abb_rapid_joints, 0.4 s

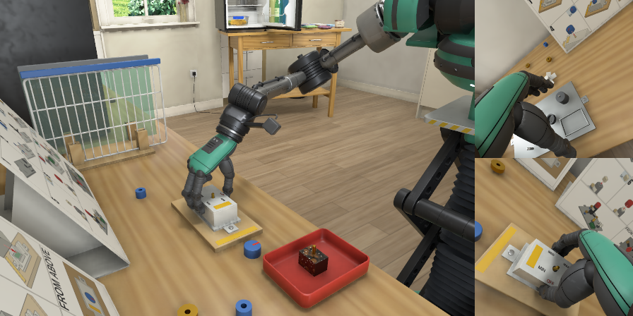R joints 28 51 -31 100 36 -61 31, 545 -292 43, -1 1 -100, 100 1 -1, 47, tips 15 16 124, 24 78 125, 7 78 125, -10 43 56, -22 42 51. L joints 22 26 0 131 25 -106 18, 456 246 209, 0 0 -100, -100 0 0, 96, tips 15 12 123, 21 -106 124, 4 -106 125, -13 -107 122, -28 -104 102. Torso joints 253. Base. Camera 849 259 420, -51 -76 -41, -83 56 -2
T_ROB_R: MoveAbsJ [28.3,50.9,-31.0,100.2,36.4,-60.6,31.2], vmax, fine, tool0;
T_ROB_R: g_MoveTo 47.2;
T_ROB_R: Set_thumb [15.1,16.0,124.2];
T_ROB_R: Set_index [24.1,78.4,125.2];
T_ROB_R: Set_middle [7.1,78.1,124.9];
T_ROB_R: Set_ring [-9.8,43.4,56.4];
T_ROB_R: Set_little [-21.7,41.8,50.7];
T_ROB_L: MoveAbsJ [21.8,26.0,-0.3,131.4,25.0,-105.7,17.8], vmax, fine, tool0;
T_ROB_L: g_MoveTo 96.0;
T_ROB_L: Set_thumb [15.0,12.0,123.1];
T_ROB_L: Set_index [21.1,-105.7,124.2];
T_ROB_L: Set_middle [4.0,-106.2,125.3];
T_ROB_L: Set_ring [-12.6,-106.9,121.5];
T_ROB_L: Set_little [-28.1,-104.4,102.2];
Set_torso [253.2];
Set_base [0.0,0.0,0.0];

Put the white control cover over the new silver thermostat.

T_ROB_R: MoveAbsJ [28.1,51.0,-30.9,100.5,36.5,-60.5,31.1], vmax, fine, tool0;
T_ROB_R: Set_thumb [15.1,15.3,124.3];
T_ROB_R: Set_index [24.2,79.8,125.3];
T_ROB_R: Set_middle [7.1,79.5,125.1];
T_ROB_R: Set_ring [-10.0,43.0,57.1];
T_ROB_R: Set_little [-21.4,41.9,50.6];
T_ROB_L: MoveAbsJ [21.7,26.0,-0.3,131.5,25.0,-105.6,17.8], vmax, fine, tool0;
Set_base [-0.1,0.0,0.0];
